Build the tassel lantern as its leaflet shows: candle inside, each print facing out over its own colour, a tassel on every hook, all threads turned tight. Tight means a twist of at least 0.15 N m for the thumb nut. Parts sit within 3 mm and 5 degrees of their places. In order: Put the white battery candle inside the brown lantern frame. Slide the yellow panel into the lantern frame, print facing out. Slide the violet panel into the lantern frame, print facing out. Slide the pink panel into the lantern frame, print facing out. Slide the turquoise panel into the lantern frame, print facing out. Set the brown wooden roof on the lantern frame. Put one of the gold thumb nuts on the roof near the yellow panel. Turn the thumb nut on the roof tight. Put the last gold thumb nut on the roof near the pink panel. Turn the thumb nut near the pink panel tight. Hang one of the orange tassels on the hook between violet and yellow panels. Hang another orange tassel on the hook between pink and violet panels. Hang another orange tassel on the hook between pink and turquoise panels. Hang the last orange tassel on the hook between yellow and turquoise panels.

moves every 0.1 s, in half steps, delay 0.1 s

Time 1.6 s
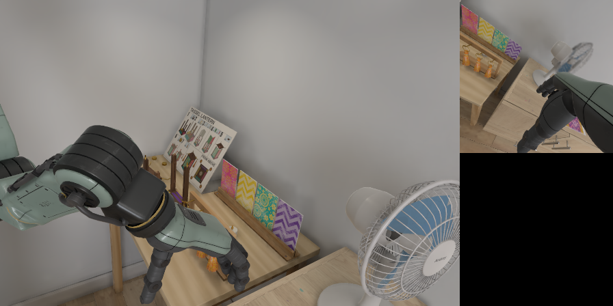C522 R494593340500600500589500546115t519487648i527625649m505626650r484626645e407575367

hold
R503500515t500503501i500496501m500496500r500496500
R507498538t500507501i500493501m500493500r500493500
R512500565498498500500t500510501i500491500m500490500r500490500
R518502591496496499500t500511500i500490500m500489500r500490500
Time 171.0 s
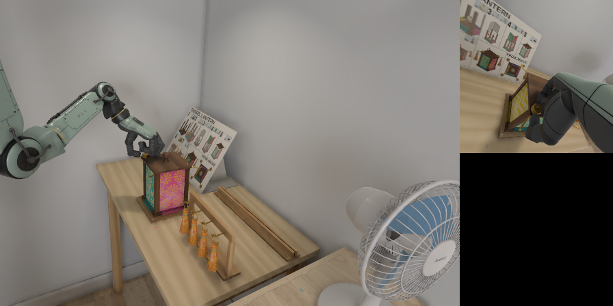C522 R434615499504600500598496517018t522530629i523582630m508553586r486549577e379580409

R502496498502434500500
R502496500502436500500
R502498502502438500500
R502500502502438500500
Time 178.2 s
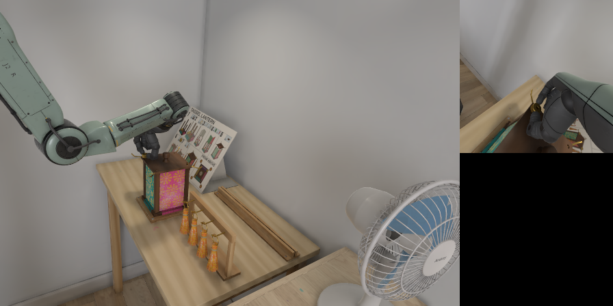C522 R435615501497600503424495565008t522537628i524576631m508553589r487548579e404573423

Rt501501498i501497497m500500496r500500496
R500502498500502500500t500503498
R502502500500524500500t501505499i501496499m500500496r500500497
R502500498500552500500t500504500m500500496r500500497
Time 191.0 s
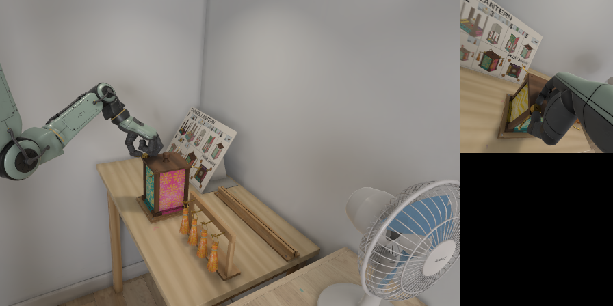C522 R435615499505600501599495512007t522537628i524574630m508554576r486552568e379580410

Rt500499500
Rt500499500i500501500
Rt500499500i500502500
Rt500494501i499506499m500500501r500500501
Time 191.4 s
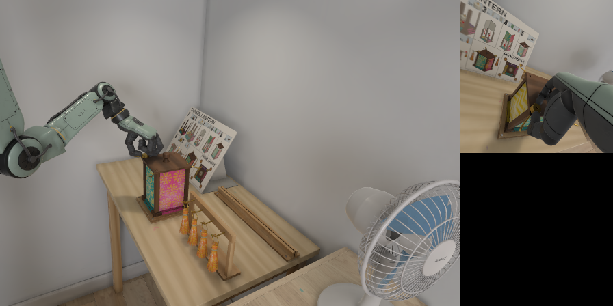C522 R435615499505600500599495509010t522536628i524576630m508554576r486552568e380580411

Rt500493502i499506500m500499506r500498505
Rt501496500m500500507r500497508
Rt501500500m500500507r500497508
R500500500500484500500m500500507r500499506
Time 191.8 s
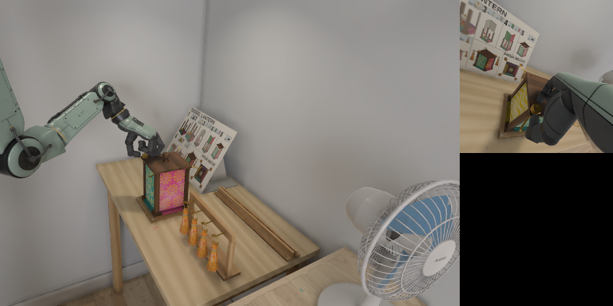C522 R435615499505600500599495509019t522530629i523582630m508553581r487550572e380580411

R502498500500456500500m500499506r500500504
R502496500500438500500
R502496498502434500500
R502496500502436500500
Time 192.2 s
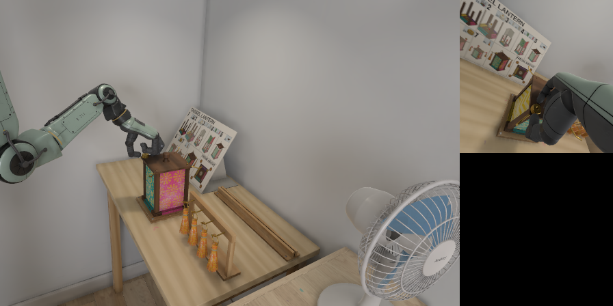C522 R435615499505600501593495536017t522531629i523582630m508552589r487549579e379581405

R502496502502438500500
R502498502500440500500
R502500500500440500500m500500501
R502500500502440500500
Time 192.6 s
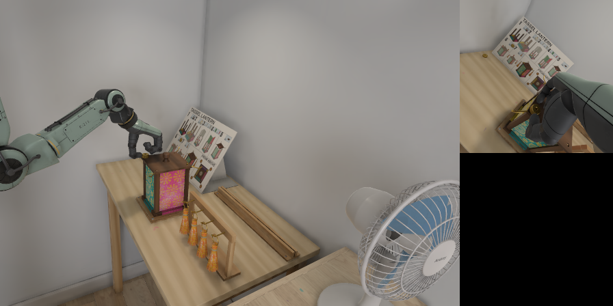C522 R435614500503600503566496575017t522531629i523582630m508552589r487549579e378581399

R502500500502440502500
R502500500500440502500
R502500502500438500500
R502500502500436500500
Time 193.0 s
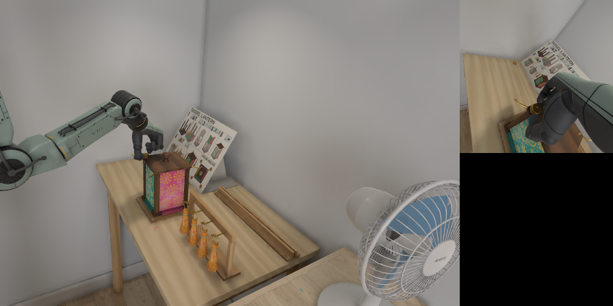C522 R435614500501600504526496596017t522531629i523582630m508552590r487549579e381581401

R502500502500434500500
R500502502500432502500
R500504502500430502500t500503500i500497500
R500504502498430502500t500507500i501493500
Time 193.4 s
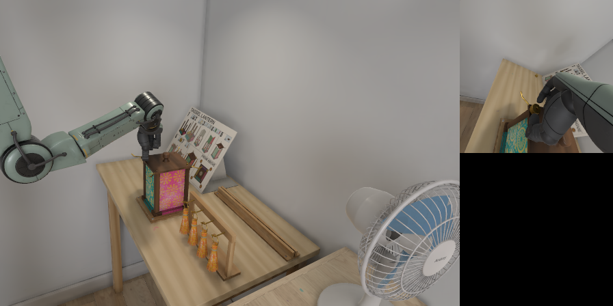C522 R435614500500600505476495597017t522531629i523582630m508552590r487549579e390579409

R500502502498446500500t500510500i501490500
Rt500500499i500499500
R498500498500494502500t500500499i500500499m500500498r500500499
Rt500502498i500498498m500499496r500500496
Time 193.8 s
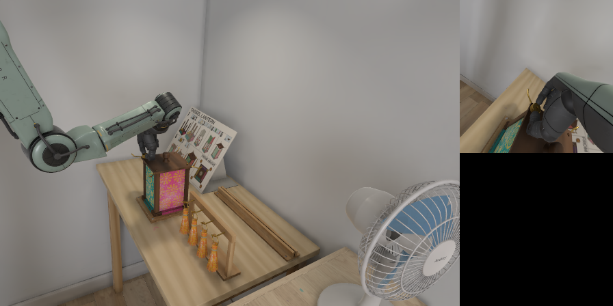C522 R435615501498600504442496582008t523537629i524576631m508552590r487549579e398576417

Ri501496498
R502502500498516500500t500505498i501495498m500500496r500500497
R502502500498544500500i501495499m500500496r500500497
R500500498500564500500m500500496r500500497
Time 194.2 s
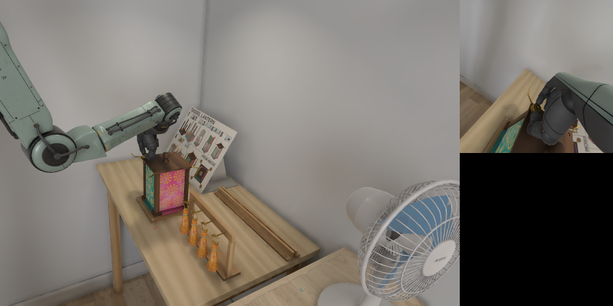C522 R435615501497600504446496584007t523537628i524575629m508552586r487549575e398576416

R499500496500570498500m500500496r500500497
R501500496500570498500t501505499i500496499m500500496r500501497
R500502498500568500500m500500496r500501497
R500502498502566500500i501495498r500501497
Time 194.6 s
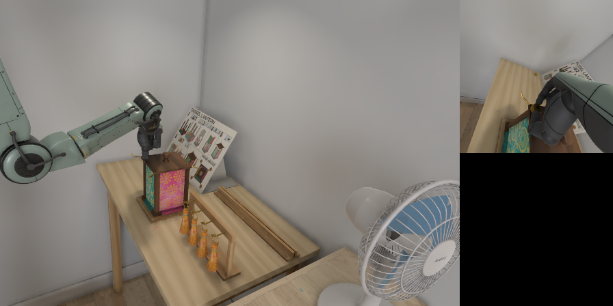C522 R435615500500600504493496600006t522538628i524575630m508552580r487549572e387580406

R498502498502564498500m500501498r500501497
R498502498500560498500
R498502498500558498500
R498502500500558500500m500502498r500501499
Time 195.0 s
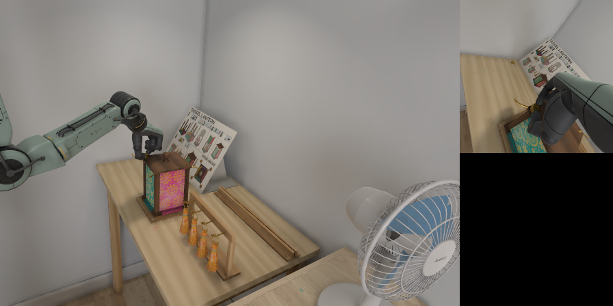C522 R435615500501600504540495591006t522538628i524575630m508553577r487551568e379581400

R498502500500558500500
R498502500498558500500
R498502500498560500500
R498502500500564500500
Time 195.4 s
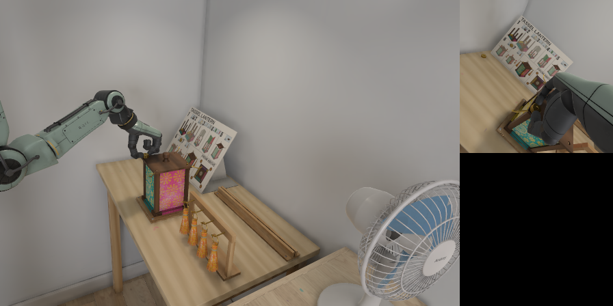C522 R435615499503600503575496565007t522538628i524574630m508554575r486552567e378581399

R498502500500566500500
R500502500498568500500
R500502500498556500500t501503499i500497499
R500502502498528500500t500501500i500499500
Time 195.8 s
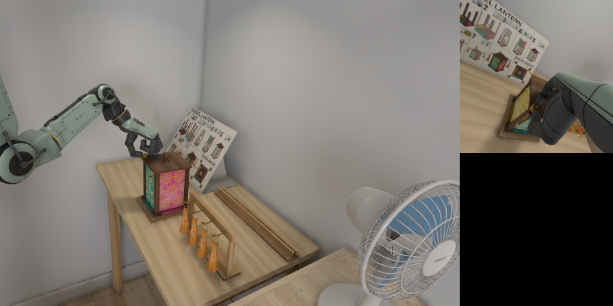C522 R435615499505600502598495521008t522538628i524574630m508555575r486552567e379580407

R500502500t500499500i500501500
Ri500501500
Rt500499500i500502500
Rt500499500
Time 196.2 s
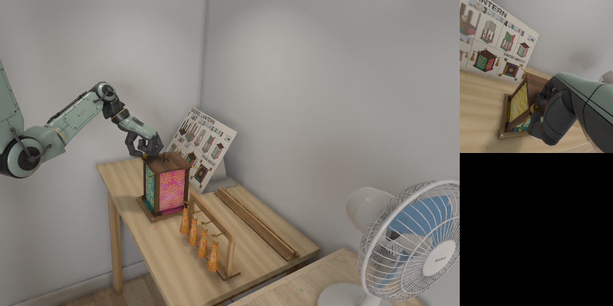C522 R435615499505600501599495509009t521537628i524575630m508555575r486552567e380580411

Rt500495501i499505500
Rt501493502i499505500m500499506r500498505
Rt501495500m500499507r500498506
Rt501499499m500500507r500500508
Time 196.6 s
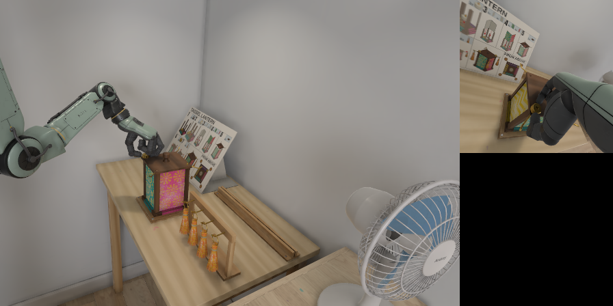C522 R435615499505600500599495509016t522532629i523580630m508554576r487551568e380580411

R500498500500490500500t500501499m500500507r500499507
R502498500500466500500m500499506r500499506
R502498500500448500500m499499505r500498504
R502496498500442500500m499499503
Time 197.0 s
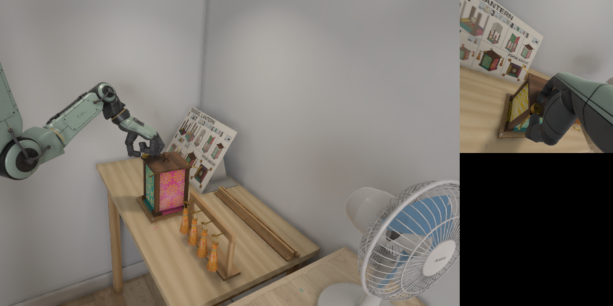C522 R435615499505600501598495521017t522531628i523581630m508553586r487549578e379580408

R502494500502442500500m500500502
R502496500502442500500
R502500500502442500500
R502500502502442500500
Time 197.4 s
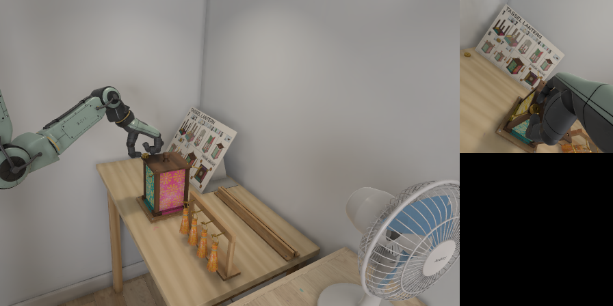C522 R435614499504600502579496561017t522531628i523581630m508552589r487548579e378581400

R502500500500442500500
R502500500500442500500
R502502500500442500500
R500502502500442500500
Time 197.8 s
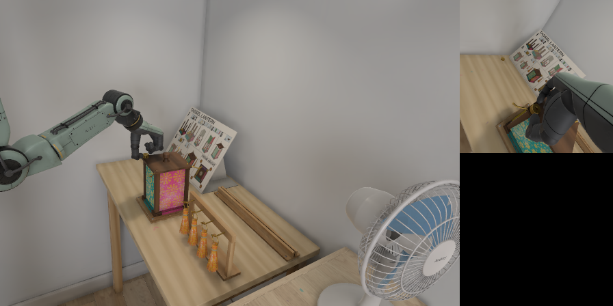C522 R435614500502600504546496589017t522531628i523581630m508553590r487548579e379581399

R500502502500452502500
R502502500502476502500
hold
R498500498500500500500
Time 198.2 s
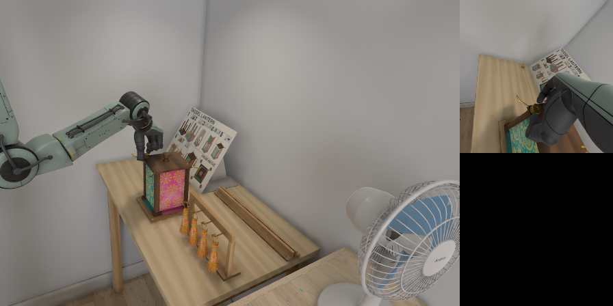C522 R435615500501600505514495599017t522531628i523581630m508553590r487548579e382581403

hold
hold
R498504502
Rt500503500i500497500
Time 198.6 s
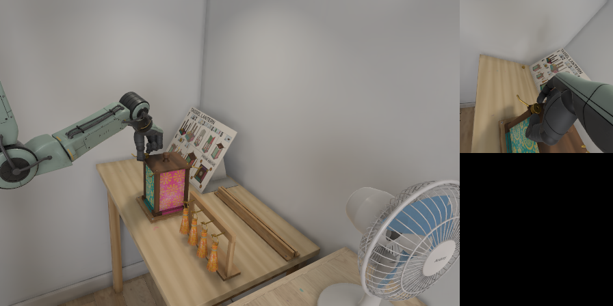C522 R435615500501600505514495599017t522531628i523581630m508553590r487548579e382581402

Rt500506500i500494500
R500500500t500510500i501491500
Rt500500499i500499500
Rt501503498i501496498m500500498r500500498
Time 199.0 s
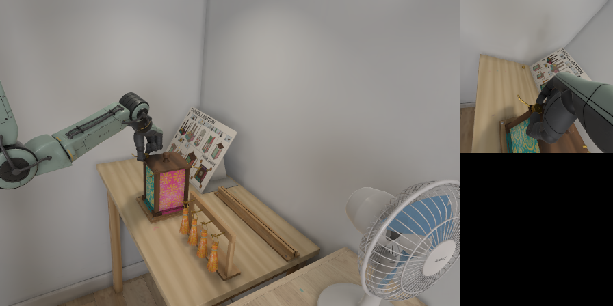C522 R435615500501600505514495599009t522536629i523576631m508553590r487548579e382581402

Rt501508496i502492495m500499496r500500496
Rt501512495i502488494
Rm500500496r500500496
R500500500500506500500t501513495i502487495m500500496r500500497
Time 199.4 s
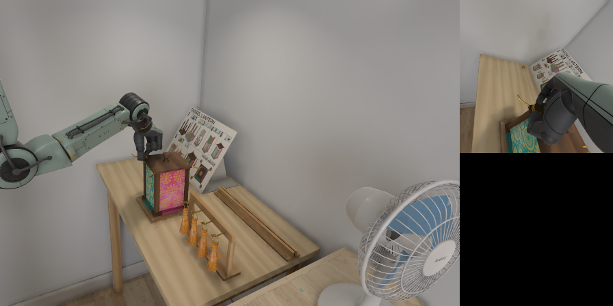C522 R435615500501600505514495599006t522538628i524575630m508552586r487548576e382581402

R500500500500520500500m500500496r500500497
R500500500500532500500m500500496r500501497
R500500498500536500500i502487494m500500496r500501497
R500502498500536500500
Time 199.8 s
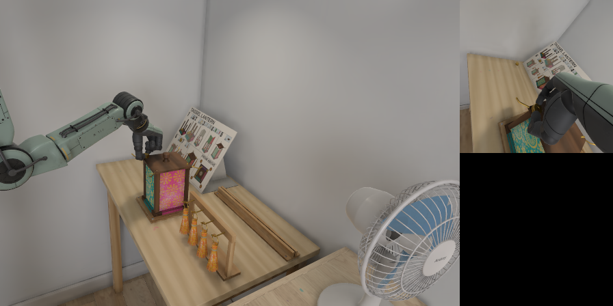C522 R435615500501600504531496595006t522538628i524575630m508552581r487549572e380581401

R500502500500536500500m500500497r500501497
R500502500500534500500
R500500498500534498500m500501498r500501498
R500502498500536498500
